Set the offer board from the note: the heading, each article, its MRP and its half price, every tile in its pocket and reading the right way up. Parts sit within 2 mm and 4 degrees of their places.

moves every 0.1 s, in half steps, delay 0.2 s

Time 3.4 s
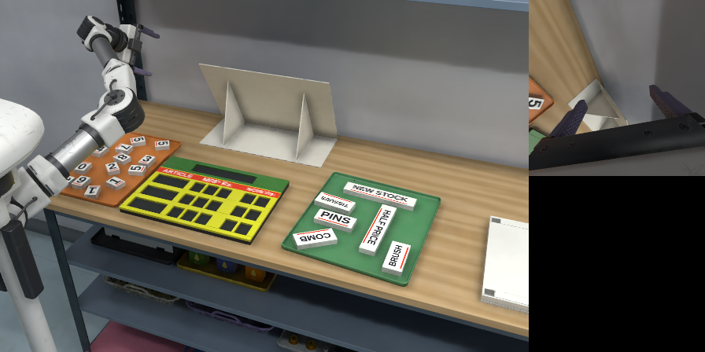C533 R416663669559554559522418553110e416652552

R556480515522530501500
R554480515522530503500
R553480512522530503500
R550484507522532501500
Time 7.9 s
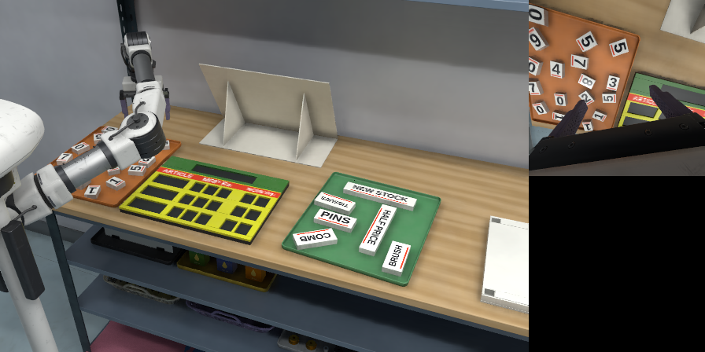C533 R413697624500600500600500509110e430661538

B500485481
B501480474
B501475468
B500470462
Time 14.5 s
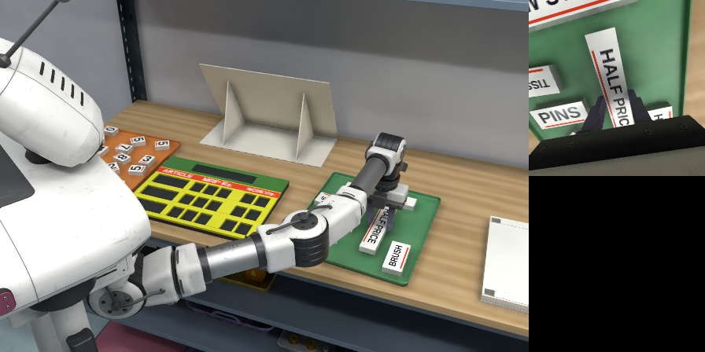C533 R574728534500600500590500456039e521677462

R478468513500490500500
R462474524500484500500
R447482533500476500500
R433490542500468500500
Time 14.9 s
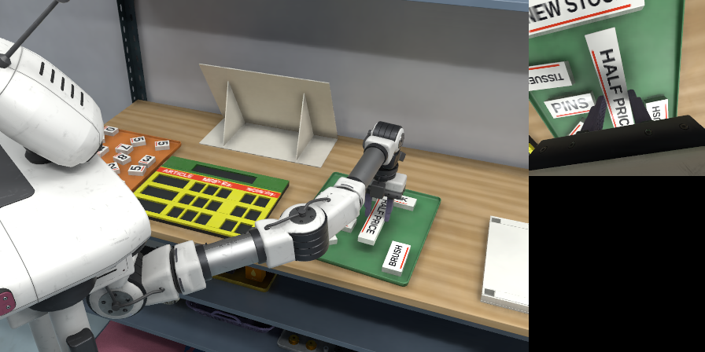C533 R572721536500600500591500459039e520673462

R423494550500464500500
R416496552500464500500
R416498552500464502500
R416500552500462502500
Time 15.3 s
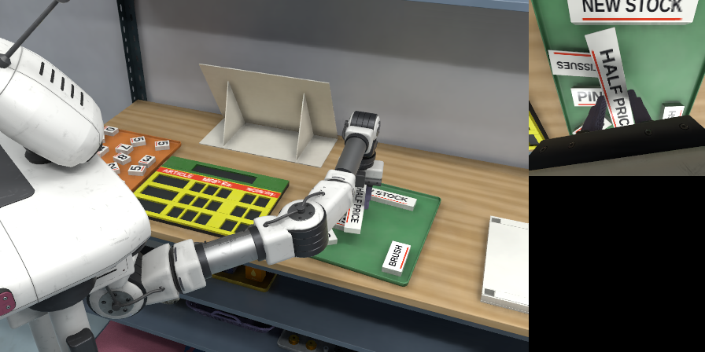C533 R558719544501600500598500481039e520672463

R416500552500462500500
R418500553500462500500
R418498553500462500500
R416500552500462500500
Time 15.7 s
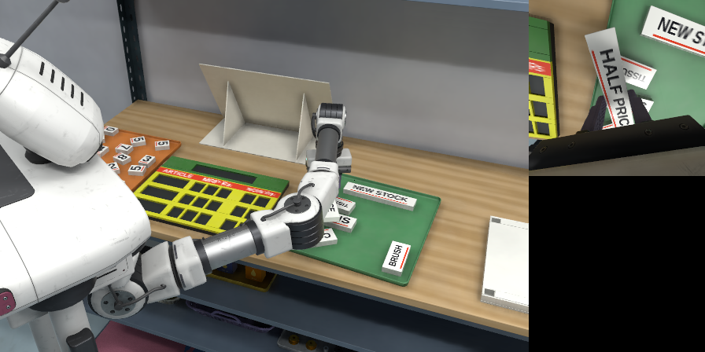C533 R540719556500600500600500509039e518672469

R416500552500462500500
R416500552500462500500
R416500552500464500500
R418500551500464500500
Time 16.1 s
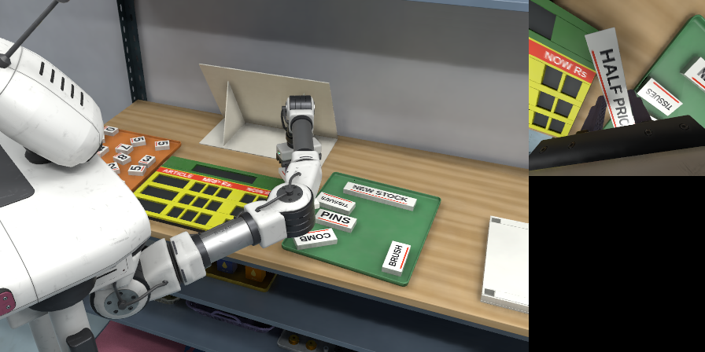C533 R521719567500600500593500537039e514671478

R418498551500462500500e469510554
R416498552502462500500e465506553
R416500552502462500500e461500555
R418500553500462500500
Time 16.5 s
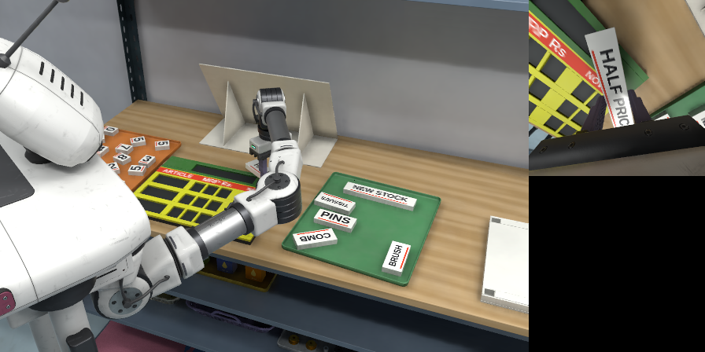C533 R503718579500600500578500562039e508672490

R418500553500464500500
R421504547500466500500
R430506543502468500500
R445508534502474500500
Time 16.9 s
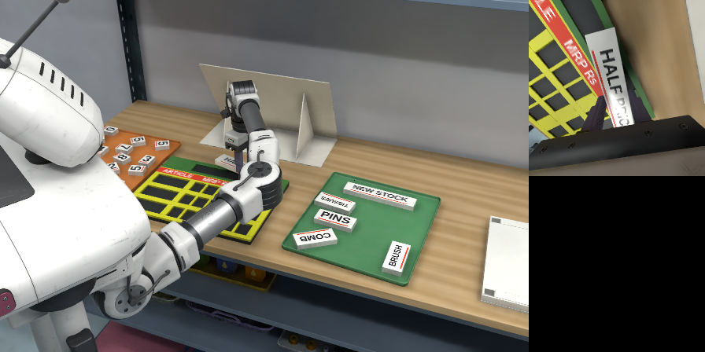C533 R485719590500600500558500582039e498672502

R459510525500482500500
R474510516500488500500
R486508509500494500500
R493508503
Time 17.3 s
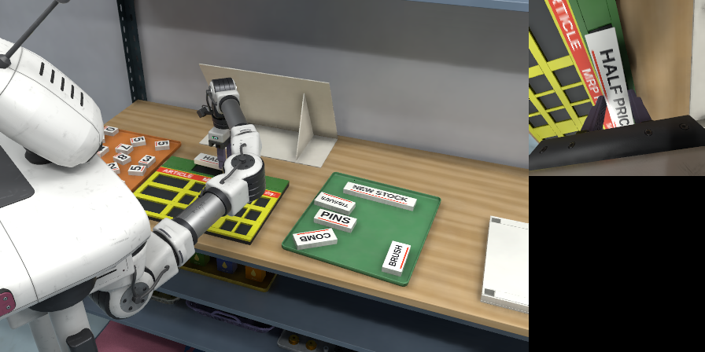C533 R472721598500600500540500592039e489673510

R498508501
R502506500
hold
R500500500
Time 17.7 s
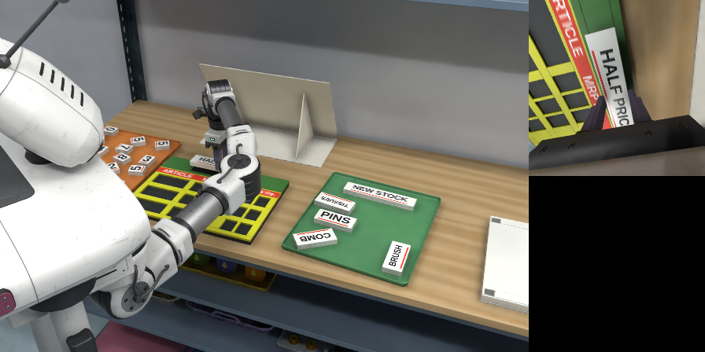C533 R470722599500600500538500593039e488674512

hold
hold
hold
R500508500500498500500
R500516500500496500500
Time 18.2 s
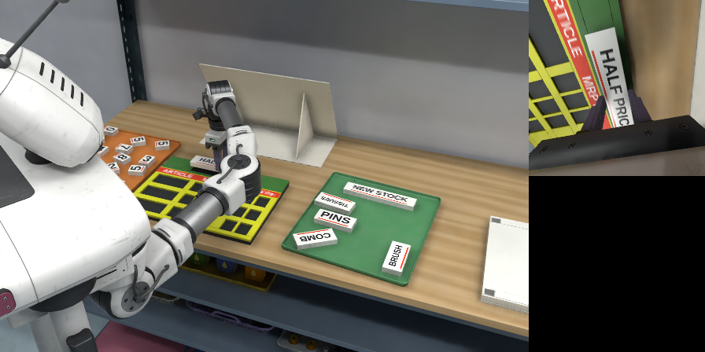C533 R470723599500600500538500593039e488674512

R500516500
R500510500
R500510500
R500510500
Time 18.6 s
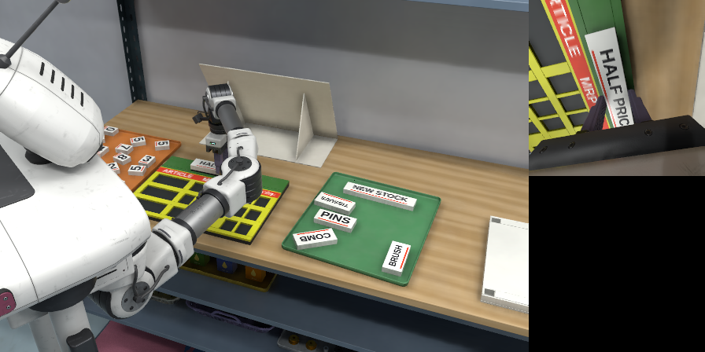C533 R470726600500600500536500593039e488675512

R500508500
R500506500
hold
hold
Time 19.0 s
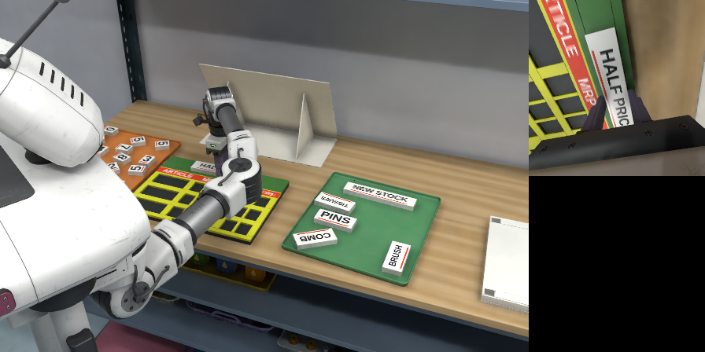C533 R470728600500600500536500593039e488676512

R500500500
hold
R500500500500500500515
hold
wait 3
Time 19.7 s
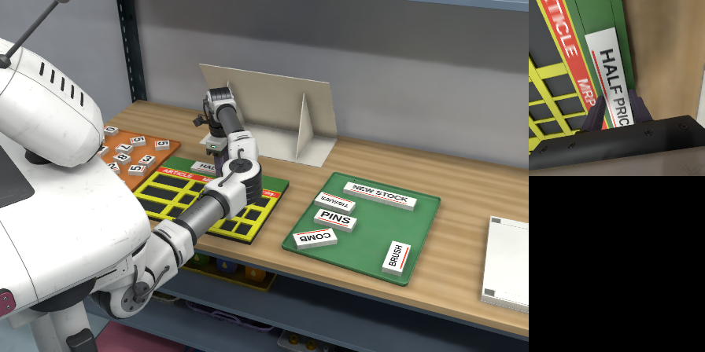C533 R470728600500600500536500593049e488677512

hold
R500494500
R500486500
R500476500
R500468498
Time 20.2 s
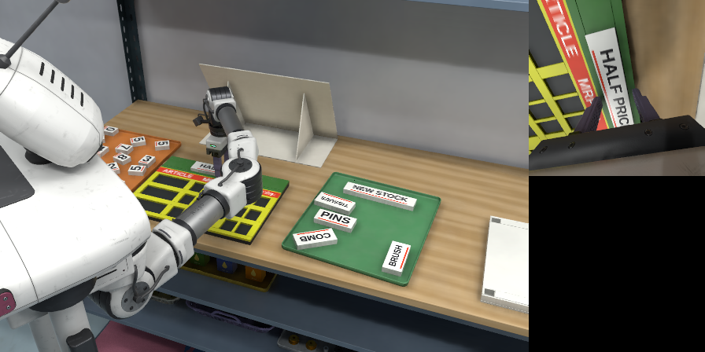C533 R470727600500600500536500593054e488676512

R507468489500498500500
R518472477500496500500
R531478462500492500500
R545484449500488500500
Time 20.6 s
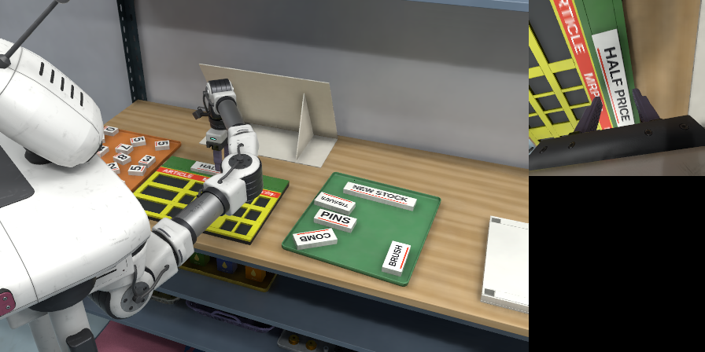C533 R471721598500600500535500594054e489673511

R556490435500484500500
R565494425500482500500
R568498419500482500500
R568500417500482500500
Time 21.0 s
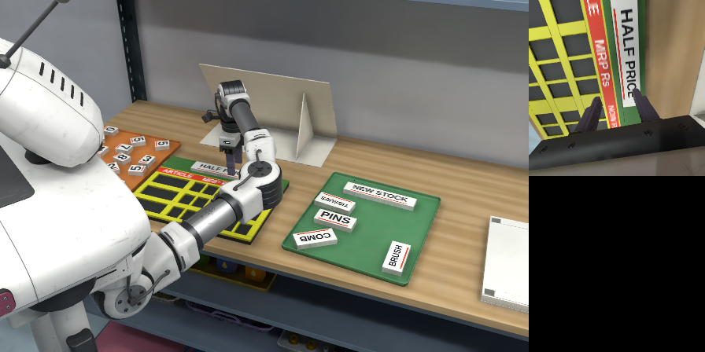C533 R482718586500600500526500597054e499672501

R568500417498482500500e552512420
R568500417498482500500e543510420
R568502419498480500500e538506416
R568502417498482500500e533508419
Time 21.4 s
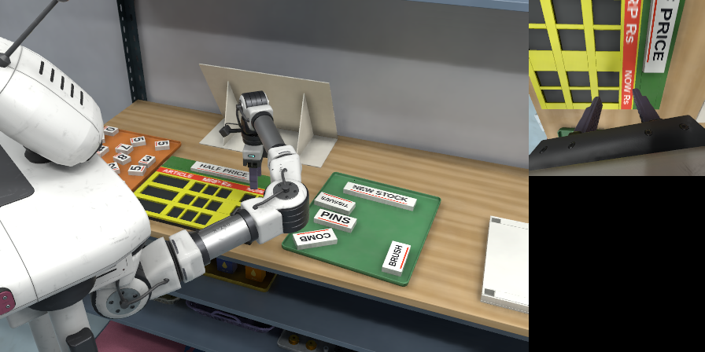C533 R497717568500600501512499599054e513673482

R568502419500482500500
R568506419500482500500
R568508417498482500500
R566512419498482500500
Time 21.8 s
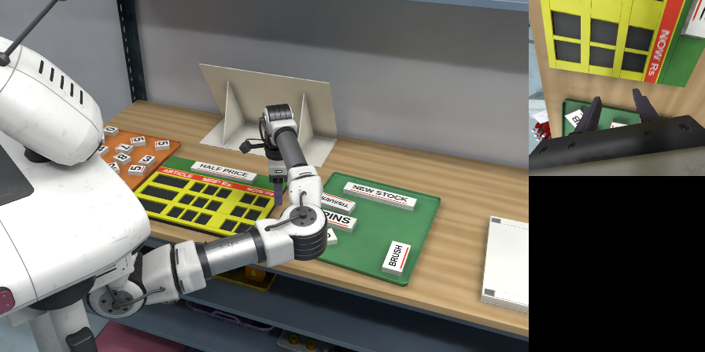C533 R511718550500600501498499600054e520675463

R563516424498482500500
R557516433498484500500
R546516445500488500500
R532514458500492500500
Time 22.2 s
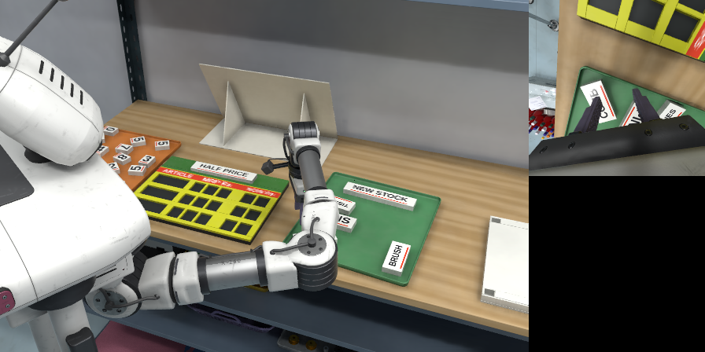C533 R526721533500600500484500599054e523677446

R520510474498494500500
R513506487
hold
R502500499500500500500
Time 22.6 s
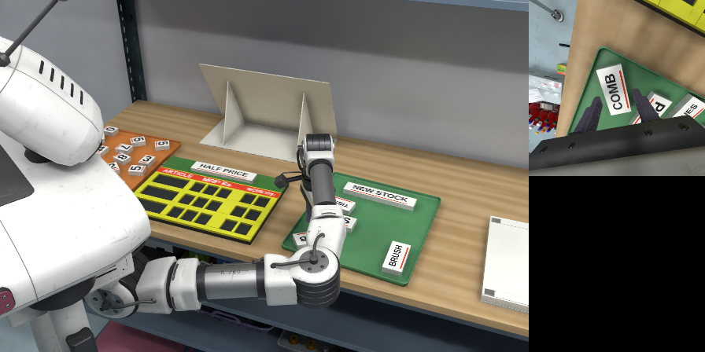C533 R532723525500600500478500598054e524679436

hold
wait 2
R498510500
R498520500500498500500
R499524498
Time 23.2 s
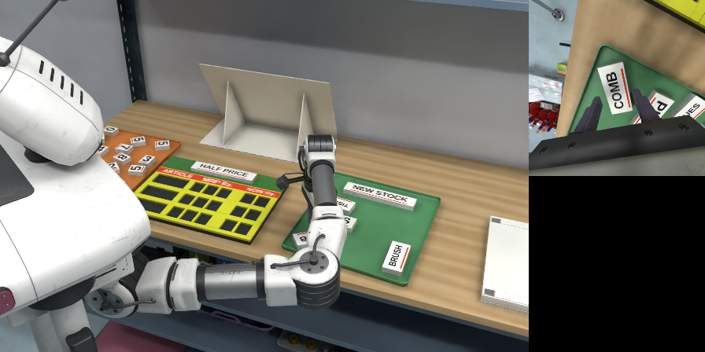C533 R532724524500600500478500598054e524679436

R500524500
R500520500
R500514500
hold
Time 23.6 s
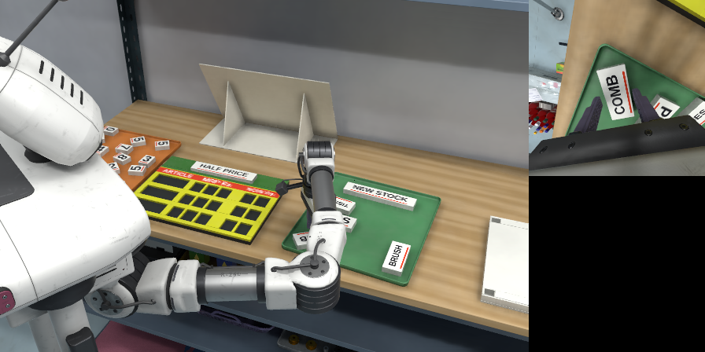C533 R532728524500600500477500597054e524681435

hold
R500500500500500500481
hold
hold
hold
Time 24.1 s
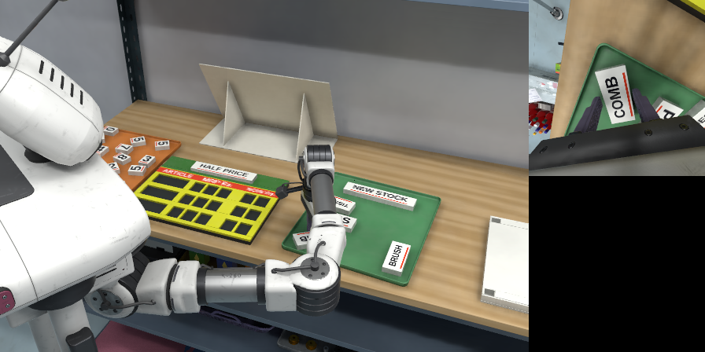C533 R532730524500600500477500597054e524682435

hold
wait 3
R500492500
R500484500
R500472500
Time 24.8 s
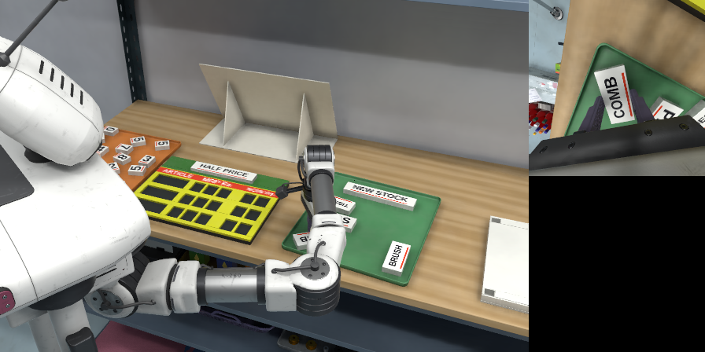C533 R532730524500600500477500597045e524682435

R500466502
R495466503500504500500
R490470506500510500500
R485476511500516500500e498474510
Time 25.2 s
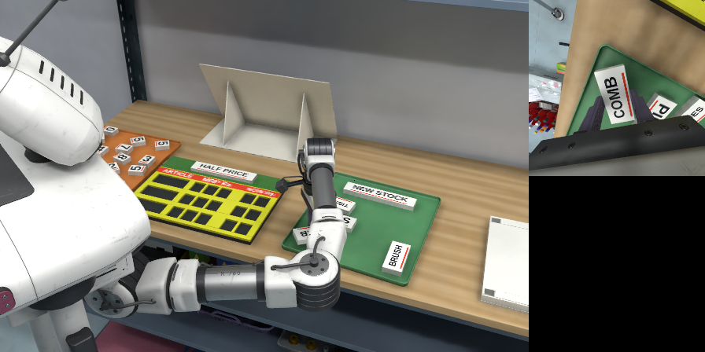C533 R532725524500600500477500597045e524679436

R478482513500524500500e496464509
R471488518500530500500e497472514
R466494523501534502500e498484516
R466500523501536502500
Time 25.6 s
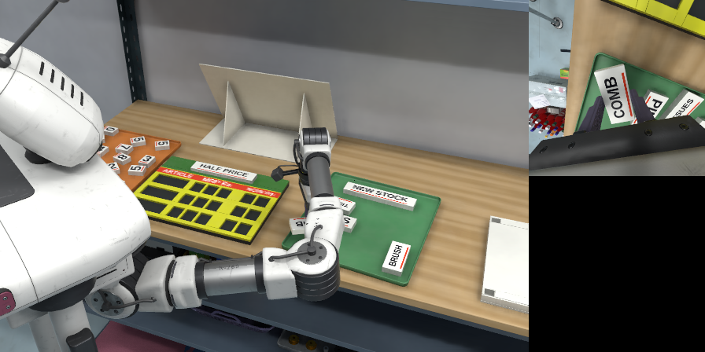C533 R529719526500600500489500599045e523674437

R466500523500538500500
R464498522500538500500
R464498522500536500500
R466500523500536500500
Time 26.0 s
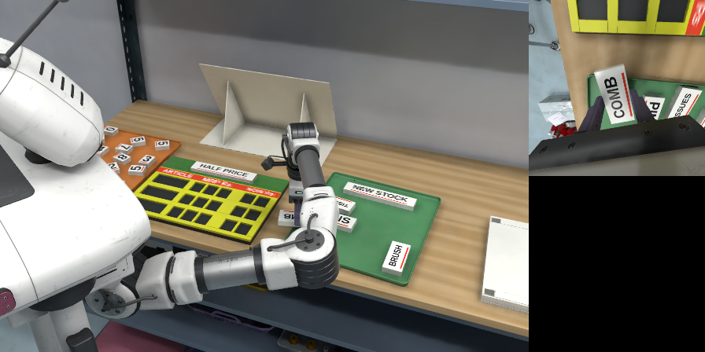C533 R522719531500600500517500599045e523671442

R466500523500536500500
R466500523501538502500
R464500522501538502500
R464500522500536500500
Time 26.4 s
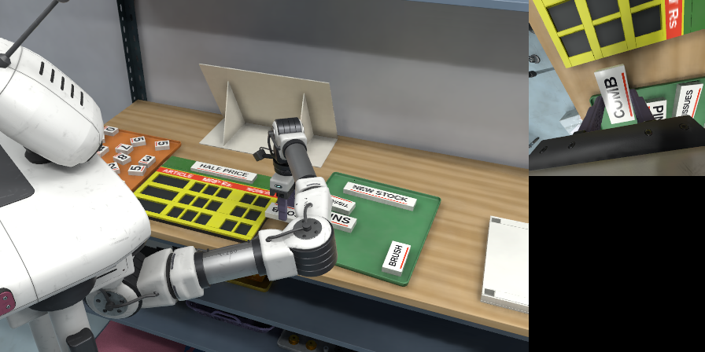C533 R514719536500600500543500590045e522669447

R466500523500536500500
R466500523500538500500
R466500523500538500500
R466498523500536500500
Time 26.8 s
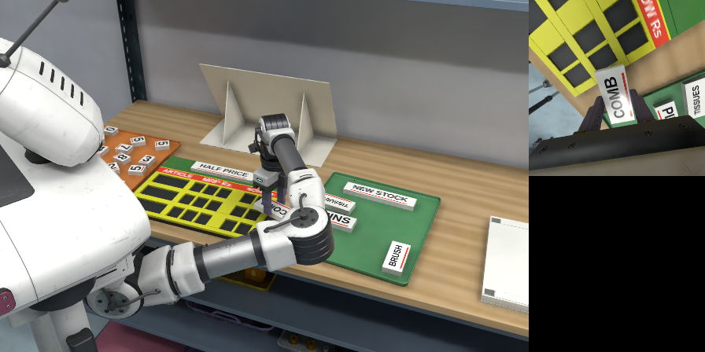C533 R506719541500600500567500574045e521667452

R466498523500536500500
R464500522500536500500
R466500523502538500500
R466500523501538502500
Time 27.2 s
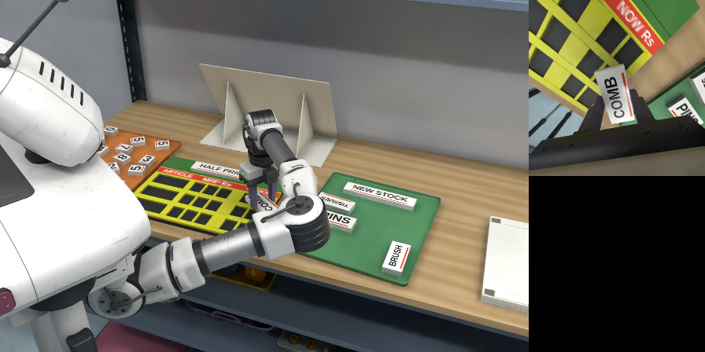C533 R499719546500600500585500553045e519664459

R466500523500536502500
R464500522500536500500e490502535
R464500522500536500500e493510531
R464500522500538500500e491504531
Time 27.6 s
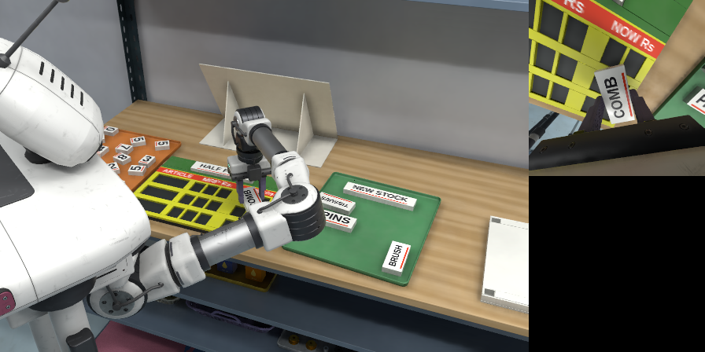C533 R491719551500600500596500526045e517662465

R466498523500538500500
R466498523500536500500
R466500523502536500500
R464500522502536500500
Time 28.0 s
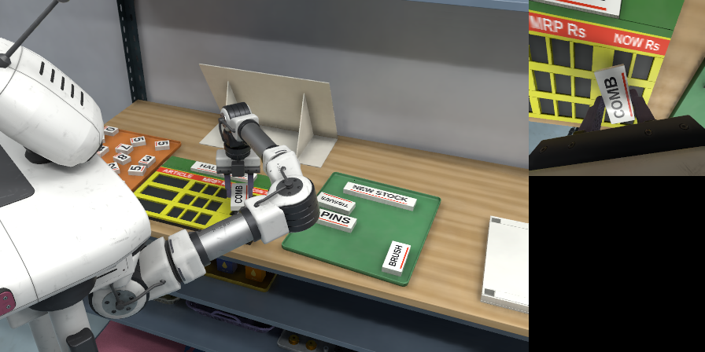C533 R483719556500600500600500498045e515663472

R464500522500538502500
R466498523500538502500
R466500523500536500500
R466500523500536500500
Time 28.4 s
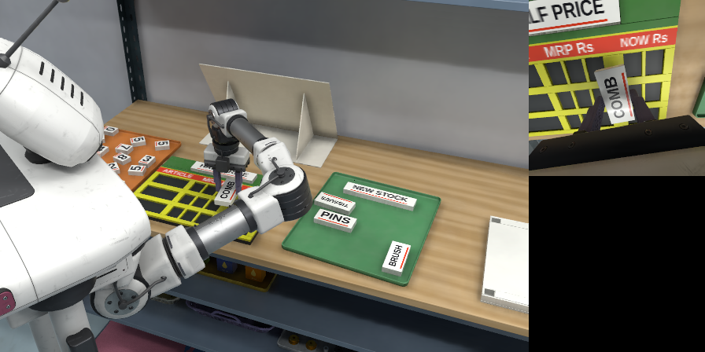C533 R476719561500600500595500470045e512661478

R464500522500538500500
R464498522500538500500
R466498523500536500500
R466500523500536500500
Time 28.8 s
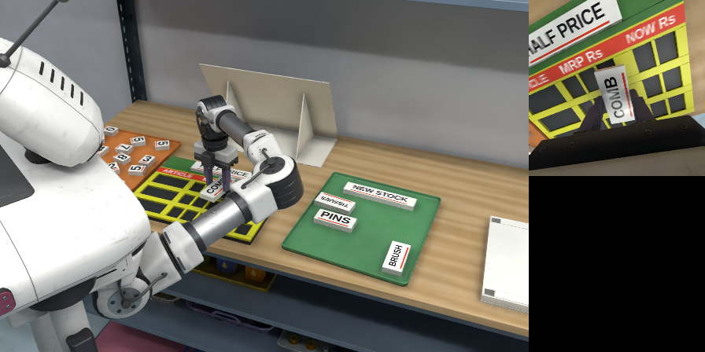C533 R468719566500600500583500444045e507659485

R466500523502536500500
R464500522502536500500
R466500521500538502500
R466500521500538502500
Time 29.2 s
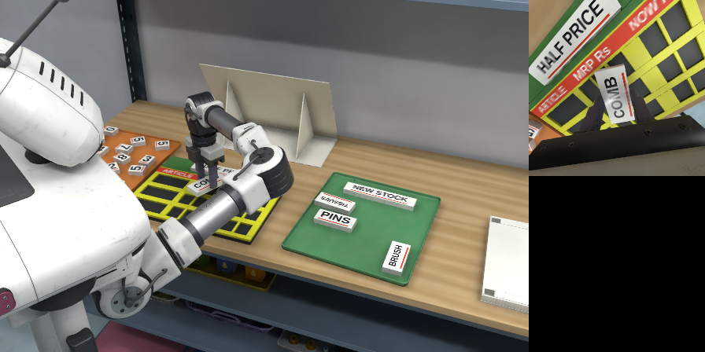C533 R461719571500600500565500424045e503657491

R466498523500536500500
R464498522500536500500
R464500522500536500500
R466500523500538500500
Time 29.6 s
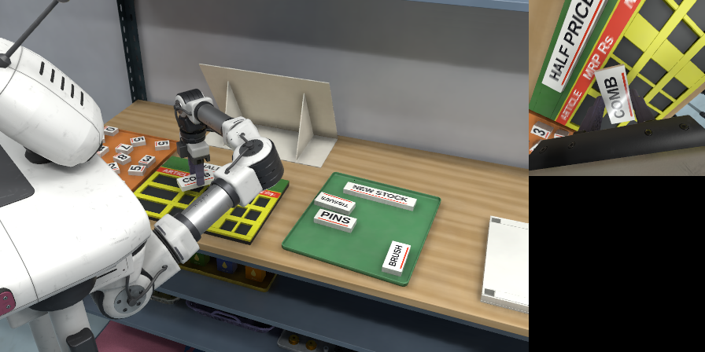C533 R453719576500600500540500409045e497656497

R466500523500538500500
R466500523500536500500
R464498522502536500500
R464500522502536500500
